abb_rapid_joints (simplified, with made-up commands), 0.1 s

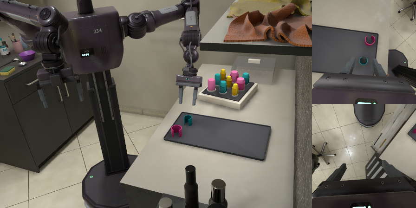R joints 135 17 -128 82 -75 45 146, 540 -134 328, 0 0 -100, 0 100 0, 110. L joints 54 104 -68 126 -52 4 -103, 385 368 128, 31 -24 -92, -60 -80 0, 53. Torso joints 768. Base. Camera 1476 4 780, -85 17 -49, 24 97 -9
T_ROB_R: MoveAbsJ [135.5,17.1,-128.4,82.4,-75.2,45.2,146.3], v10, fine, tool0;
T_ROB_R: g_MoveTo 110.0;
T_ROB_L: MoveAbsJ [53.6,104.1,-67.6,126.0,-51.9,4.4,-103.0], v10, fine, tool0;
T_ROB_L: g_MoveTo 52.5;
Set_torso [768.3];
Set_base [0.0,0.0,0.0];

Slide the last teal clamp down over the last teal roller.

T_ROB_R: MoveAbsJ [135.6,17.2,-128.3,82.6,-75.2,45.2,146.4], v10, fine, tool0;
T_ROB_L: MoveAbsJ [49.9,100.5,-71.4,123.4,-46.0,0.0,-105.2], v300, fine, tool0;
